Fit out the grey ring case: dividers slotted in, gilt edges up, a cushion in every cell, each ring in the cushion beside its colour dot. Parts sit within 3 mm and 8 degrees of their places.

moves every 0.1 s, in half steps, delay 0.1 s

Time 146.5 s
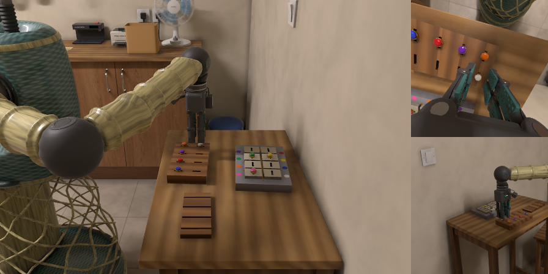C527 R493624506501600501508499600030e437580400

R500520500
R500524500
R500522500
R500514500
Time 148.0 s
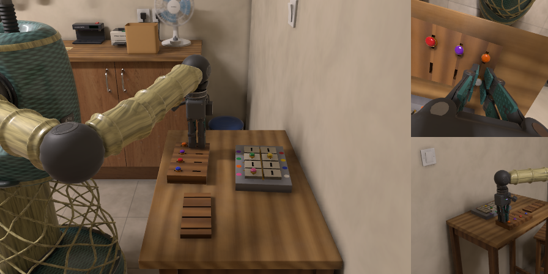C527 R493630506500600501508499600015e437582400

R500452500500498500500e500480502
R507444495500496500500
R517454485500494500500
R538462468500482500500
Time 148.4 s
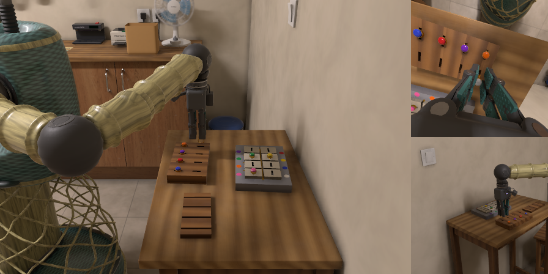C527 R495619504501600501505499600015e437577400

R555472455500468500500e495494495
R565484444500452500500e497506495
R567496443498440500500e497508495
R567498443498436500500e498506498
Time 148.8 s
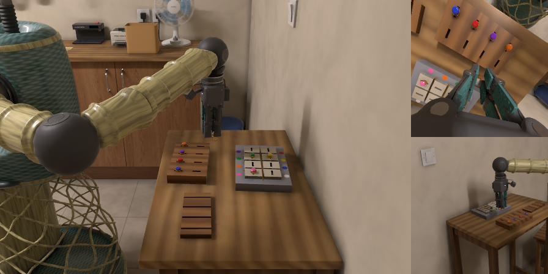C527 R508615493500600501471499596015e436577399

R566500445500434498500e502510500
R567500443500432498500e502510500
R567502443498432498500e505506505
R568500445498432498500e508504510
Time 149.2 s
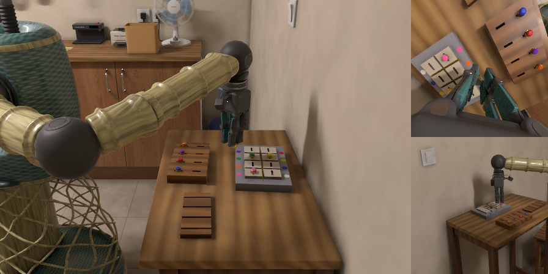C527 R523615480500600501428499570015e436579399

R568500445498432498500
R567502443500434498500
R567502443500436498500
R560508449498448498500
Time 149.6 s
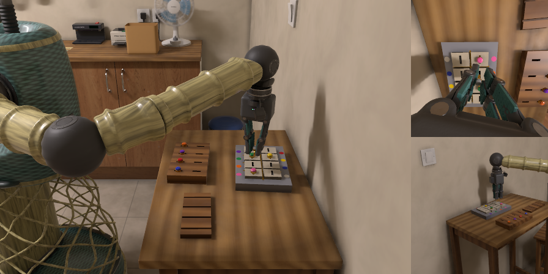C527 R537616467500600502404499526015e439579402

R552514458498460498500
R535518474498476498500
R517520487498490498500
R505514497
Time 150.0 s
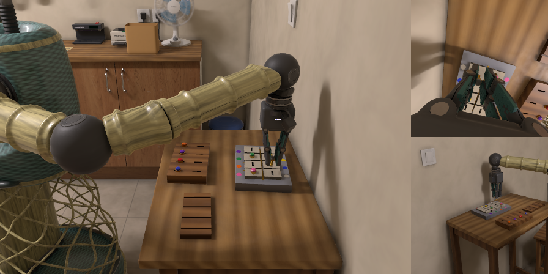C527 R545619460500600501400500507015e440580405

hold
R500500500500500500500
hold
hold
R500498502
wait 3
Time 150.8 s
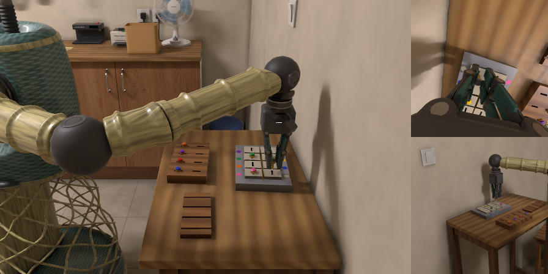C527 R545620460501600501400501507015e440580405

R502508500e500510500
R502518502500502500500e502516500
R502520502
R502516500
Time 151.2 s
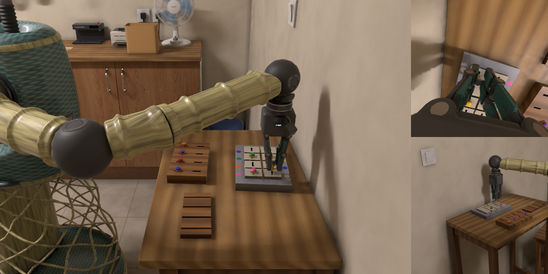C527 R546623460501600501400500507015e441583405

R500516500
R500516500
R500516500
R500514502
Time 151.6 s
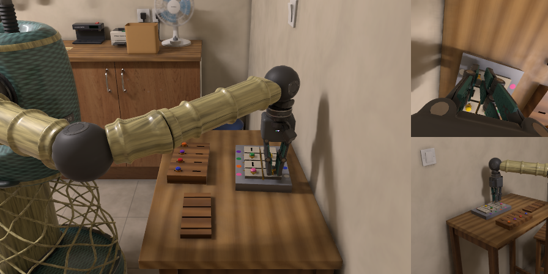C527 R546626460501600501400501507015e441584404

R498510502
R498506500
hold
hold
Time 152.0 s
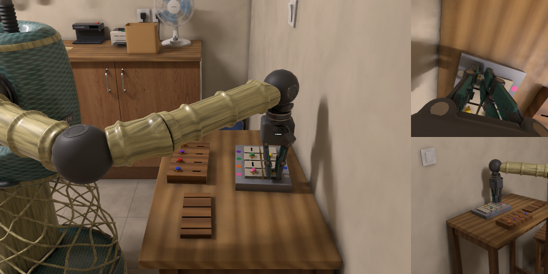C527 R546628460501600501400501507015e440585404

hold
R500500502500500500511
hold
hold
hold
